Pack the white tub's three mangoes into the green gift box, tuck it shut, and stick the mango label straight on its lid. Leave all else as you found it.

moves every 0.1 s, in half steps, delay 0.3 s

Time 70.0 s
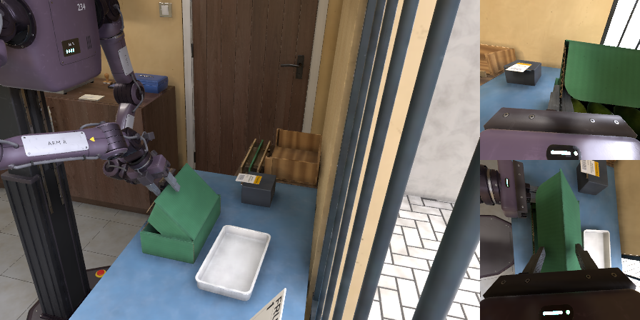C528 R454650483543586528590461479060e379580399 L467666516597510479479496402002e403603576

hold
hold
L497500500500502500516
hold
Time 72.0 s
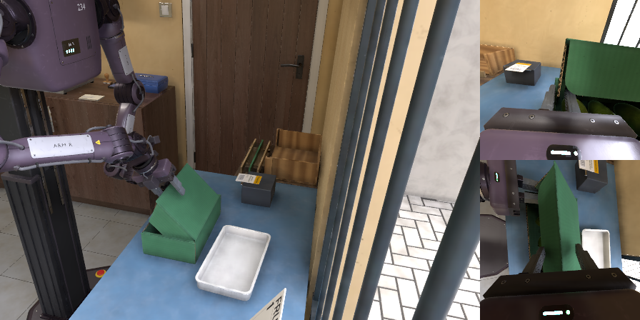C528 R457652482543586528590462479060e380581400 L467666516597510478478497402018e403602576

R491514502 L457488540517506492500e457488542
R485528504 L488486551527510490500e481482554
R485536504 L504486555532512489500e490476560
R485544504 L505486554532514489500e490474560
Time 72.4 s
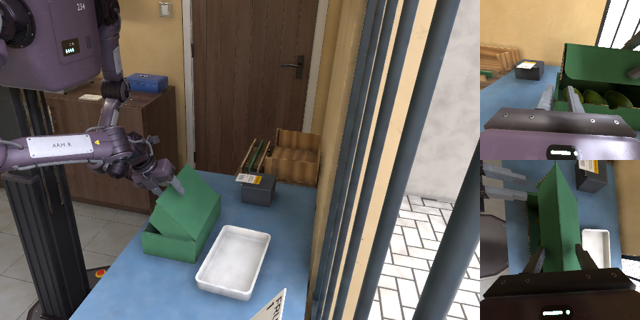C528 R456653482544585528590461479060e380580400 L450664522597510477477501403028e388602583

R490544503500500500497 L506486551532514489500e492474556
R491544502501500502509 L508488547532514489500e493472550
R491536502502500509500 L516490538532514489500e496474541
R488530501503500518500 L524490529532512489500e501478534
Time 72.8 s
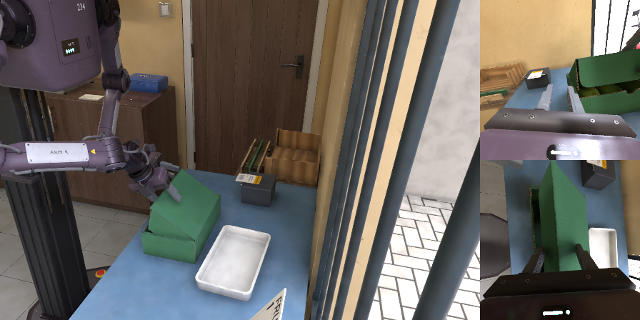C528 R453660483544585528589461479061e378582401 L451661534595509470469526409028e385597596

R488520501505500526500 L533490520530512487500e517482530
R488510501508500534500 L538492511530514487500
R491508502509500536500 L547494500532514489500
R493512500508500537500 L556494491532512489500
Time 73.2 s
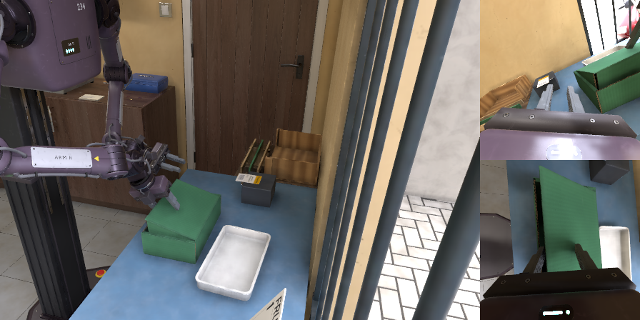C528 R452667483538588529592468478061e379584403 L456659542593509463464550422028e384591605

R493516500508500537500 L559494488532512489500
R496516501507500532500 L557496490534514489500
R497516500506500521500 L556500491533514490500
R497512500503500510500 L556500495532512489500
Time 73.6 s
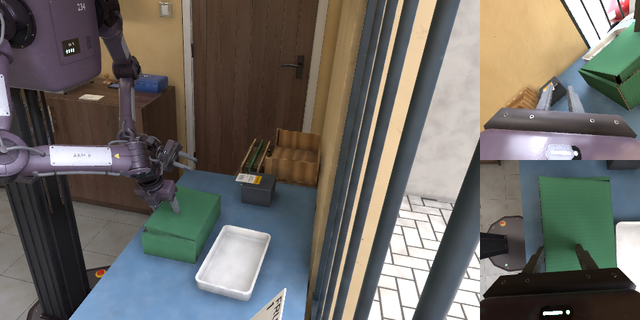C528 R451668484515593534597492477062e386586408 L467658541589510456462571440028e392588610

R496508501 L555504504532512489500
R496506501 L546508508530512490500
L526504508518508494500
L508500504
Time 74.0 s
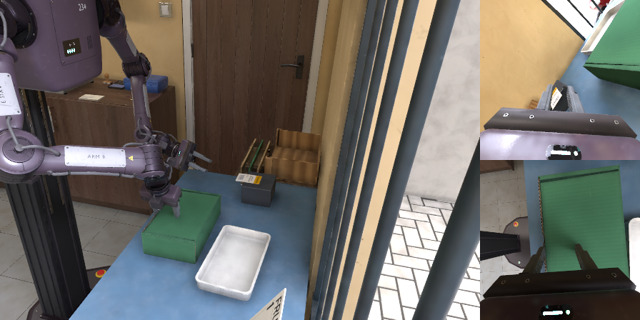C528 R451671484505593537597504477060e391586412 L479658540586514451464585461028e401586611

hold
hold
hold
hold
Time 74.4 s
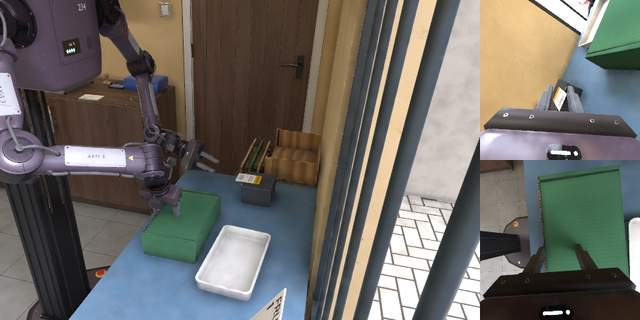C528 R450671484505593537597504477060e391586412 L486659541584517448466591476028e405584612

L498500497
hold
hold
L497498500
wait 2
R500474497501500502460 L519512518515506494500
R508444491501500502460 L539526538529512488500
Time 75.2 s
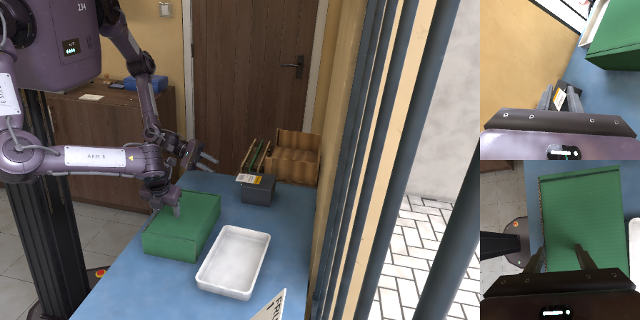C528 R451671484505593537597504477060e391587412 L485659541584517448466591475028e405585612

R533440478500500497460 L542534556532512489500
R549456466499500496500 L536540561530512490500
R557466460498500494460 L536534538522510493500
R556470461498498494464 L536524508512504496500
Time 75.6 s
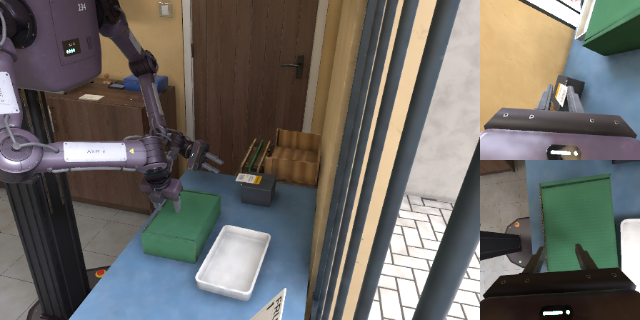C528 R452663482505593537597504477057e392585410 L491663547582520446470595490028e408584612

R534482475 L524512495506500498500
L510504493
hold
R496498501 L497498500500500500500
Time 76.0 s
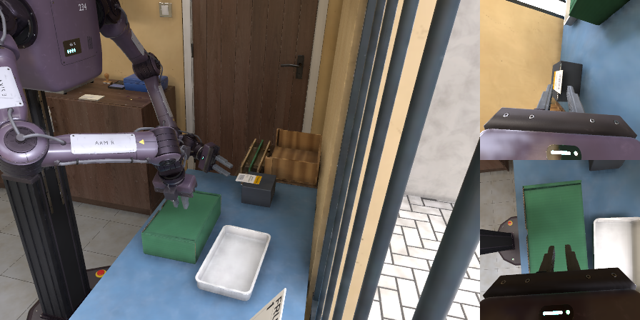C528 R465656474509593536597500477013e397581409 L499670553580524445475597505028e412586608

L498498501
hold
hold
hold
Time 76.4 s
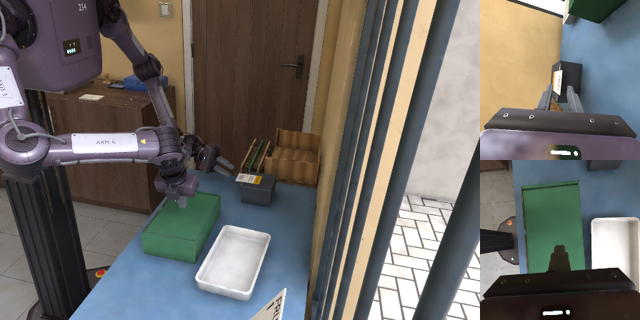C528 R465656474508593536597500477000e398580409 L500670553580524445475597506028e412586607

hold
L513502488
L532506476
L538508471
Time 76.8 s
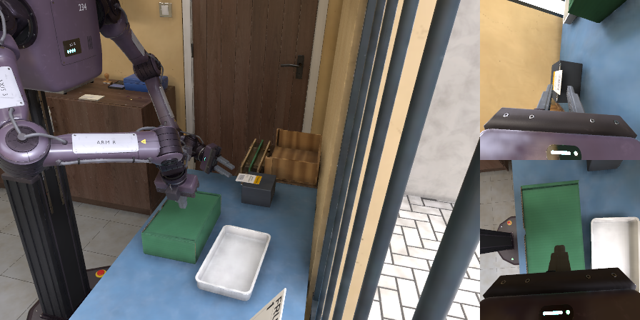C528 R465656474508593536597500477000e398580409 L500671553580524445475597506028e413586607

L534508475
L519500486
L506490495502500499500
hold
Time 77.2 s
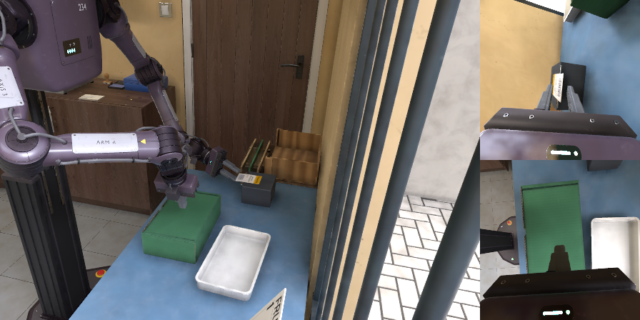C528 R465656474508593536597500477000e398580409 L506672549580524445475597506028e415589602

hold
hold
L499498498500500500472
hold
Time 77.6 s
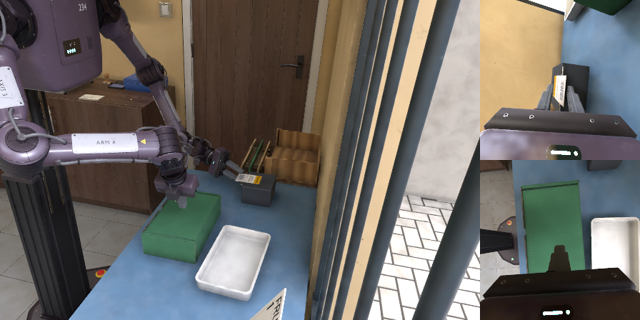C528 R465656474508593536597500477000e398580409 L509672547580524445475597506028e417589600

hold
hold
hold
hold
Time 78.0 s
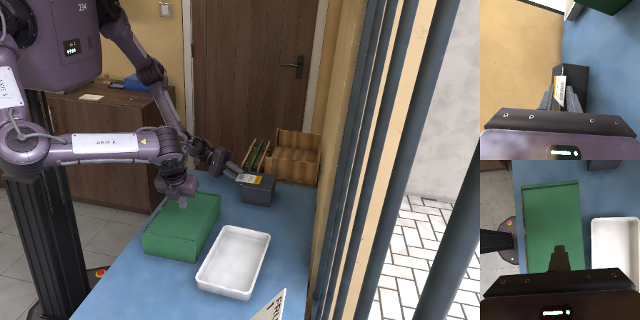C528 R465656474508593536597500477000e398580409 L509672547580524445475597506016e417589600

hold
hold
L487490502
L476480505
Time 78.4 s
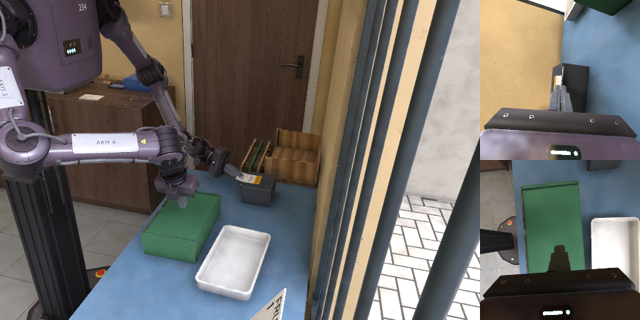C528 R465656474508593536597500477000e398580409 L509672547580524445475597506000e417589600

L473464508499500498500e499474538
L478446504499500496500
L481438504499500496500
L482440503499500496500
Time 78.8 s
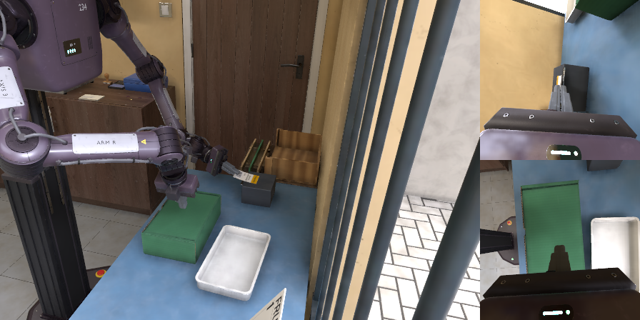C528 R465656474508593536597500477000e398580409 L506669548580524445475597506000e416587603

L488462501
hold
hold
hold
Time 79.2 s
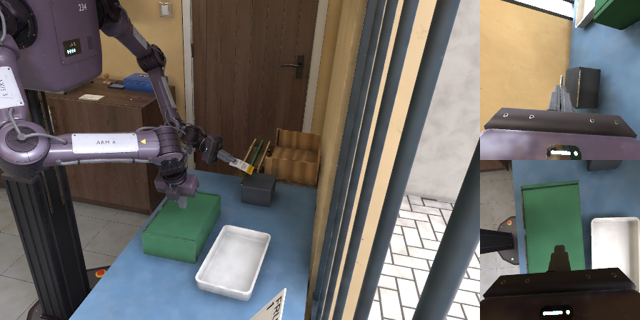C528 R465656474508593536597500477000e398580409 L502657549581522445478597506000e415579614

L464500472499500498500
L426502445498500497500
L411502435499500496500
L414502435499500496500
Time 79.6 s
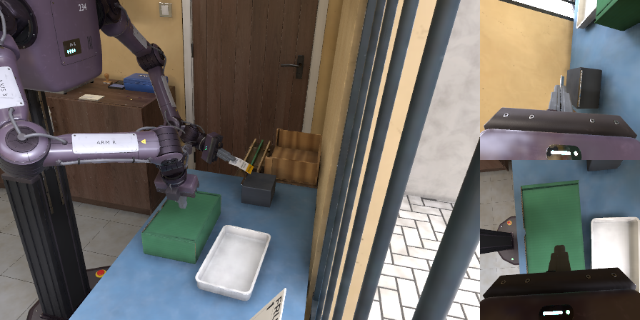C528 R465656474508593536597500477000e398580409 L502656548581521445478597506000e415578615

L415504437
L416504435499500496500
L421504432e479534466
L429504426
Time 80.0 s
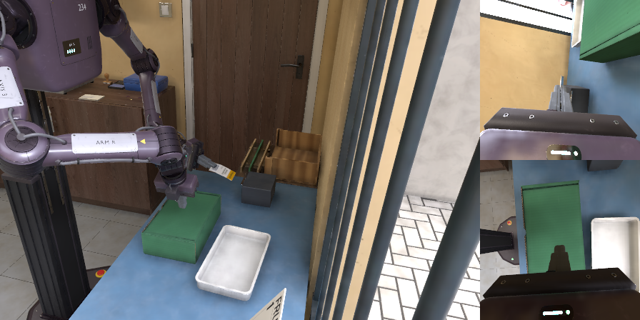C528 R465656474508593536597500477000e398580409 L483657534581519445480598505000e409583613

L440504417499500498500
L449504408
L458504404500500497500
L468504404
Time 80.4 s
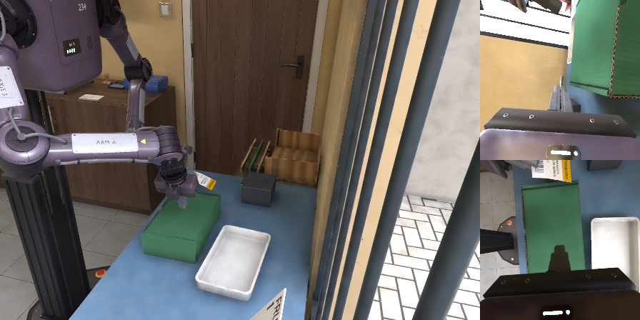C528 R465656474508593536597500477000e398580409 L468658521582517445482598504000e404589606

L477508412
L482512426e495524434
L488518454
L493520480
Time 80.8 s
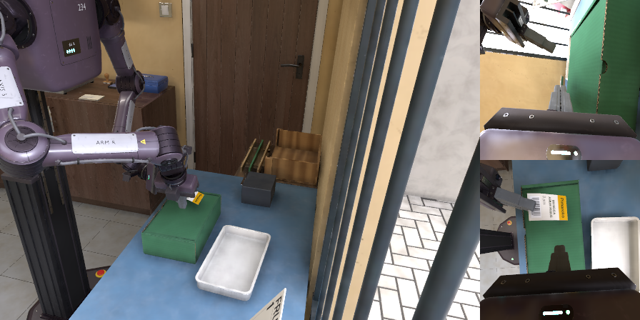C528 R465656474508593536597500477000e398580409 L459659500582516445484599504000e399598592

L495512496
hold
L498500501
L498500501
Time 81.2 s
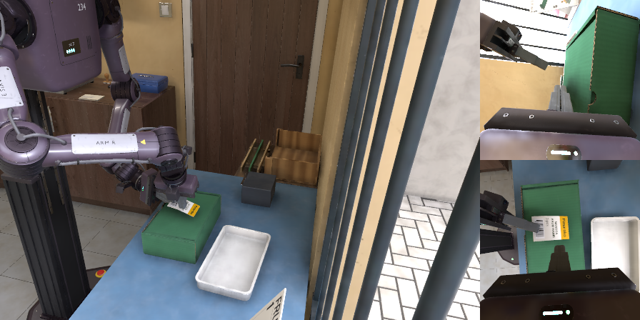C528 R465656473508593536597500477000e398580409 L456664488582516445484599504000e398602581

R501502504 L498500501
R513514528500502500500 L501508502
R527526552 L504516502
R530534560 L504520502
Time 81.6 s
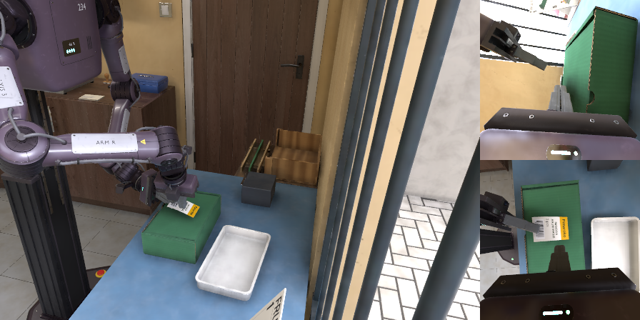C528 R465656474508593536597500477000e398580409 L456664488582516445484599504000e397602581

R527536552 L502520503
R517540532 L500512503
R506542511
R498534501
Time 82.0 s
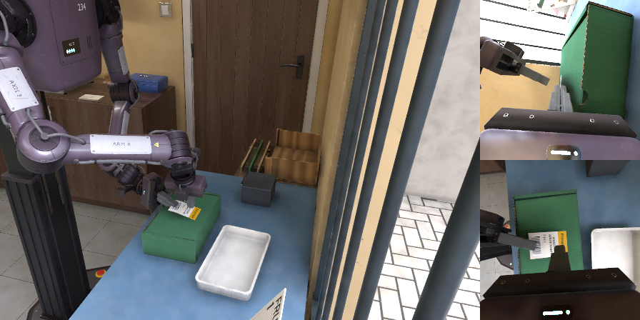C528 R471663484508593536597500476000e403583417 L457668488582516445484599504000e397603578

R497522500
R497512500
hold
R497512500500502500500
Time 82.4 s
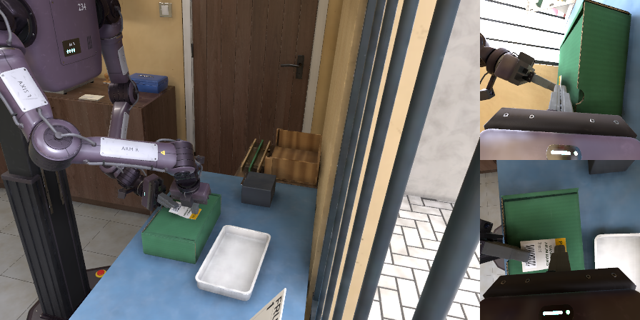C528 R473670487509593536597500476000e406585423 L457669488582516445484599504000e397603577

hold
hold
L498498501500500500514
L498498501500500500509
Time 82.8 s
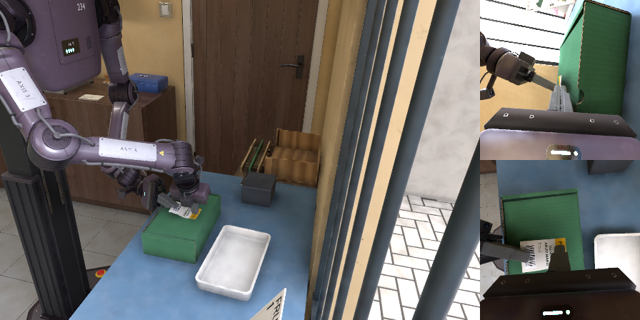C528 R473670487509593537597500476000e406585423 L457669488582516445484599504000e397603577

hold
hold
hold
hold
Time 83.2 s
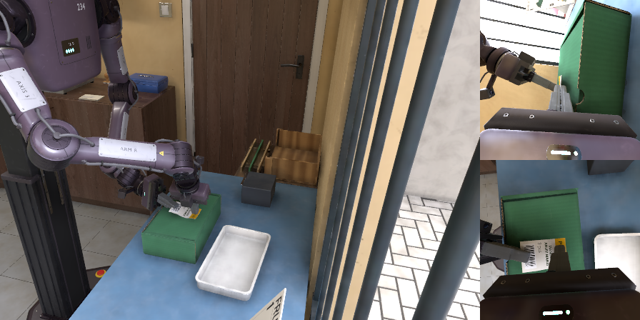C528 R473670487509593537597500476000e406585423 L457668488582516445483599504000e397603577

L490498507
L475494516
L463490528500500500540
L461486532500500500540
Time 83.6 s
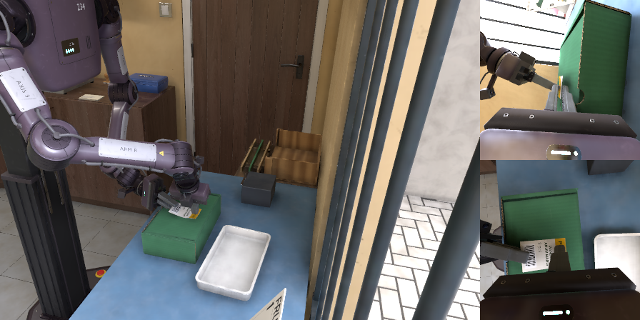C528 R473670487509593537597500476000e406585423 L457668488582516445484599504008e397603577

R496504501 L469482548500500500540
R496494501 L482476573500500500540
R482488503 L493470590499500498540
R466492508 L494466595499500498529e514460579
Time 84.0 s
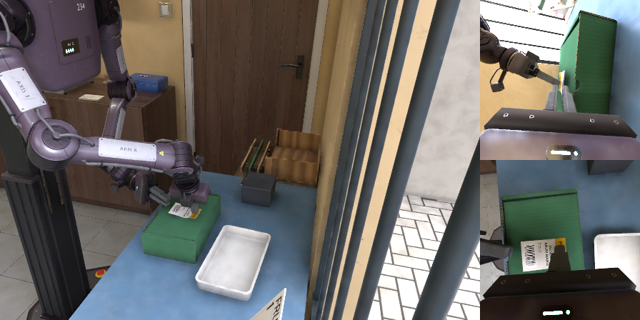C528 R473670487509593537597500476000e406585423 L449666495582516445483598504009e394602583

R464504509 L492466596
R482512503 L496466595
R496512501 L498474571
R499508498 L501488532
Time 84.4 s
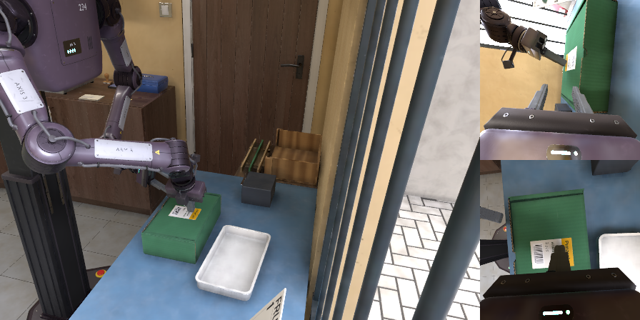C528 R468670488509593536597500476000e403586421 L448660515582517445483598505052e395595600

R499502498 L501498504
R496492498
R484488502
R469494508e488500487
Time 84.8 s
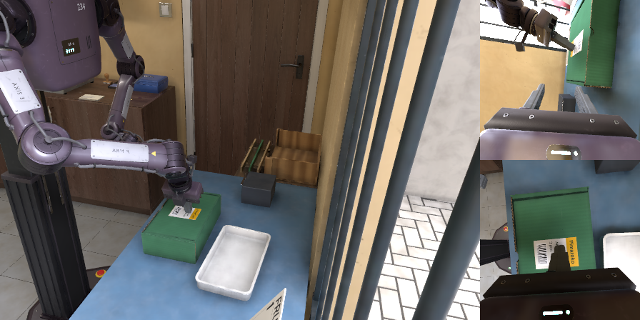C528 R467671488509593536597500476000e402586421 L447655527582516445483598504060e396587611

R466504508 L494498499
R482512503
R494512502
R500508500
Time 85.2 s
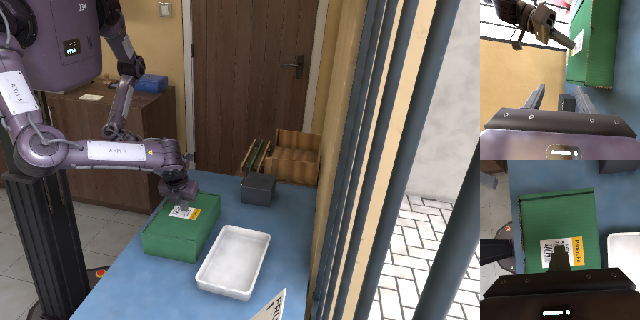C528 R463670489509593536597500476000e400586419 L448655527582516445483599504060e396587611

R497502500
R496492501
R485488504
R468494507
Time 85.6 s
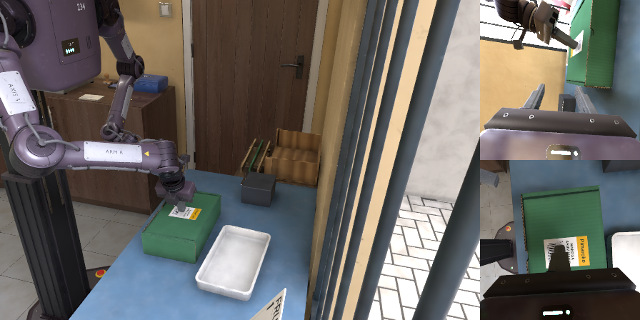C528 R462671489509593536597500476000e399587419 L447655527582516445483599504060e396587611

R465506506
R482512503
R497512500
hold
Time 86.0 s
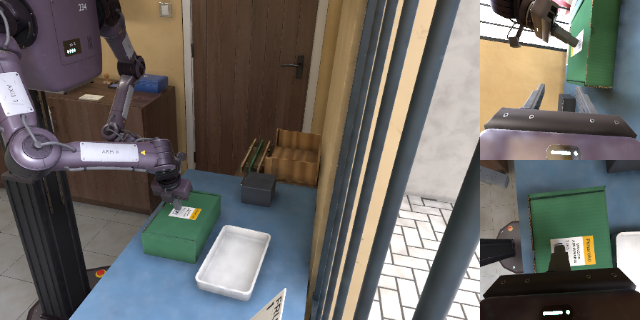C528 R457670491509593536597500476000e397587417 L448655527582516445483599504060e396587611

R500508500
hold
hold
hold
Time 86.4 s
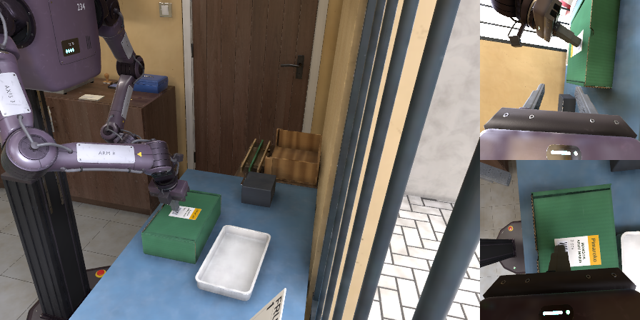C528 R456671491509593536597500476000e396588417 L447655527582516445483599504060e396587611

hold
hold
L500500503
hold
L500500500
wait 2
R498470487500500500540
R493434470500500500540
R485430446500500500540
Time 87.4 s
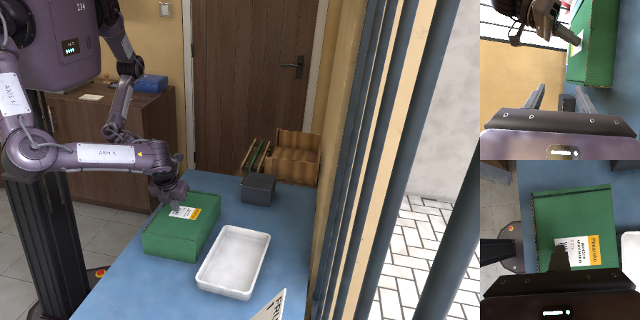C528 R456671491509593536597500476000e396588417 L447655527582516445483599504060e396587611

R475450426500498500540
R470460417502498499540
R472462413500500500540
R472464413500500500540
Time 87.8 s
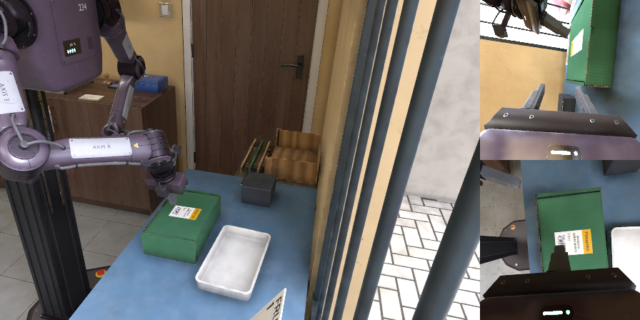C528 R455661484509593536597500476000e393584410 L448655527582516445483599504060e396587611

R475464416500500500526
R473466415
R474468422
R485478454
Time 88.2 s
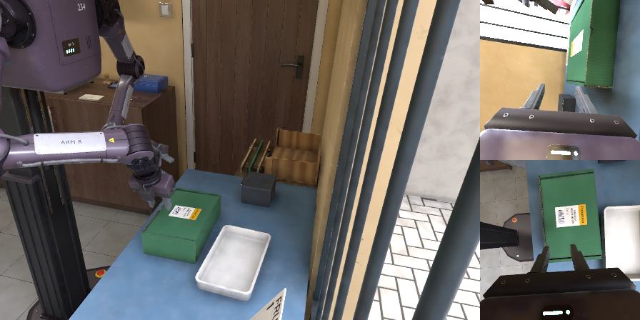C528 R450653468509593536597500476041e383576397 L447655527582516445483599504060e396587611

R495492486
hold
hold
hold
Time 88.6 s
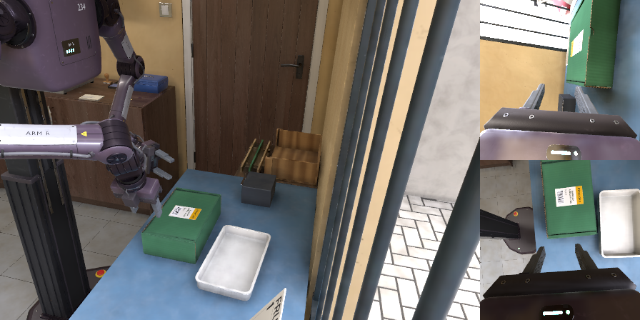C528 R445646450509593536597499476059e375567389 L447655527582516445483599504060e396587611

hold
R497500502
hold
hold
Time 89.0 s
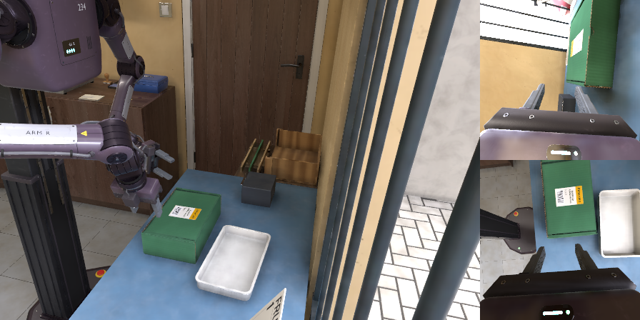C528 R445646450509593536597500476059e375567389 L448655527582516445483599504060e396587611

hold
hold
hold
hold
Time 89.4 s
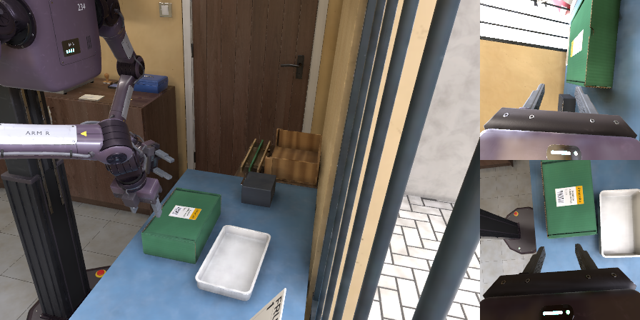C528 R444646450509593536597500476059e375567389 L447655527582516445483599504060e396587611

hold
hold
hold
hold
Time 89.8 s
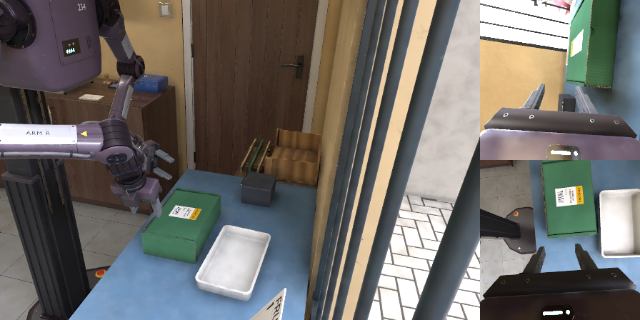C528 R445646450509593536597500476059e375567389 L447655527582516445483599504060e396587611

done
